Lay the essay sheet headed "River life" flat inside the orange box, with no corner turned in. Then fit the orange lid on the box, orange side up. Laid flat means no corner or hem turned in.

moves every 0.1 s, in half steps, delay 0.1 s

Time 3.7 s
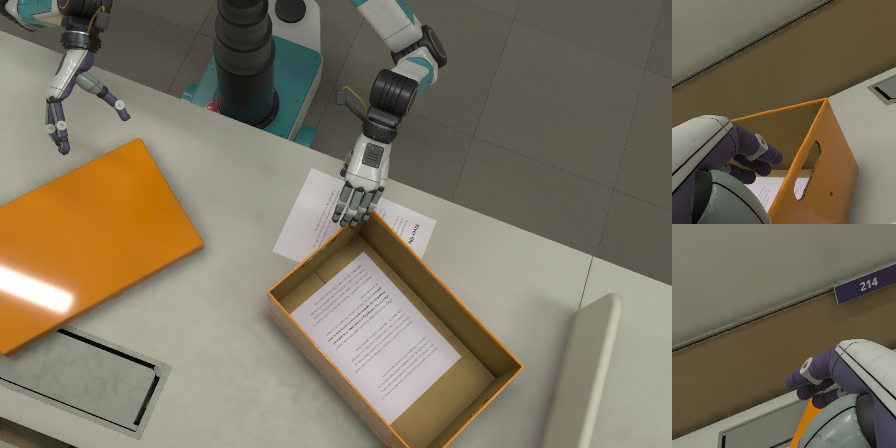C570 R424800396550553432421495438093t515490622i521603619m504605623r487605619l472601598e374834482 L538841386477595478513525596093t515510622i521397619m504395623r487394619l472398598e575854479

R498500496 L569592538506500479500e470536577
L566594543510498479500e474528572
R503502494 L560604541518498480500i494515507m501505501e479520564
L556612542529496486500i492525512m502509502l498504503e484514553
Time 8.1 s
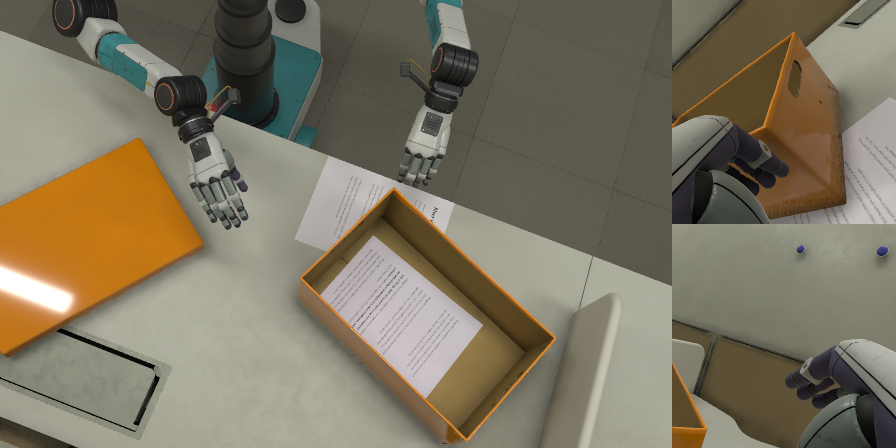C570 R491826373551568447509435424093t515490622i521603619m504605623r487605619l472602598e407831472 L570851409494598484532517593070t515495622i521410623m504410623r488409619l472409603e580835515

R572542476488476521500 L504540502502502498500
R572540478488476523500 L504540502502502500500
R572538478488476523500e540450453 L506540502502502500500
R572540476488476521500e546442452 L504534502
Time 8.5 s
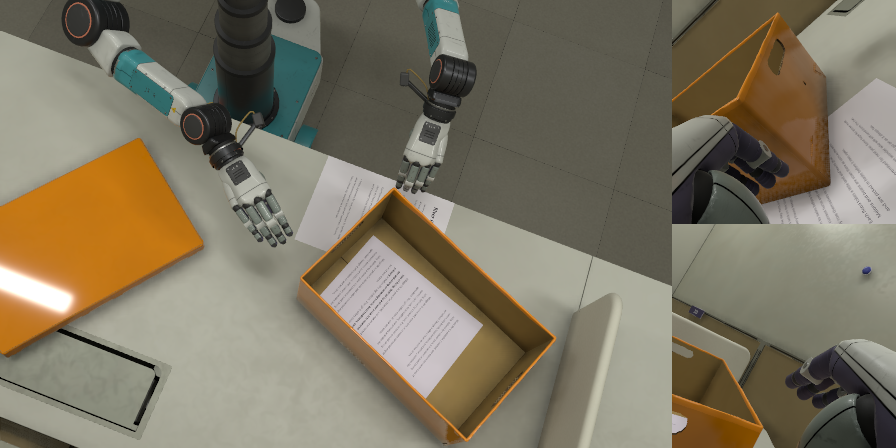C570 R508835368549572450534432435093t515490622i521603619m504605623r487605619l472602598e415822462 L571860409495599485533515593070t515495622i521410623m504410623r488409619l472409603e579836516

R566538477488478521500e553446458 L502526502502502498500
R549526484491484517500e548460472 L502520502
R533516489495490510500e535474485 L502516500502500500500
R516506497e519486492 L500508500
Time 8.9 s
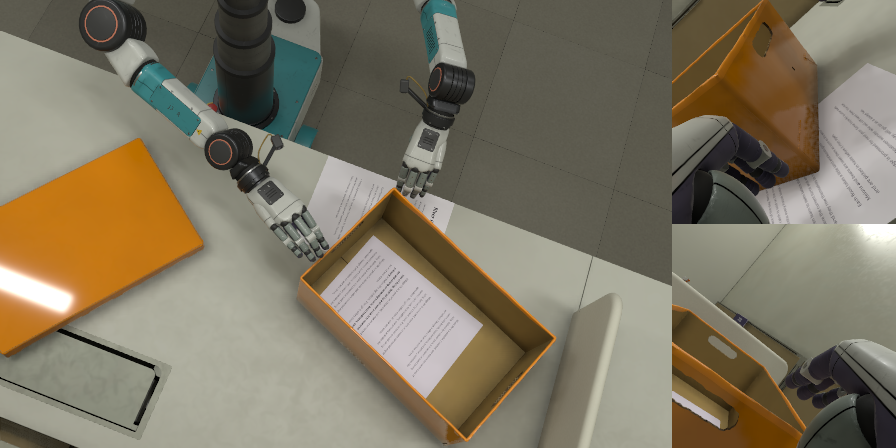C570 R519842364546574451550433445093t515490622i521603619m504605623r487605619l472602598e426813455 L571865409495599487534514593070t515495622i521410623m504410623r488409619l472409603e578837516

Re504498498 L500502504
R498498500500500500500 L500498502
R498500498
R502500500 L500500498502500500500
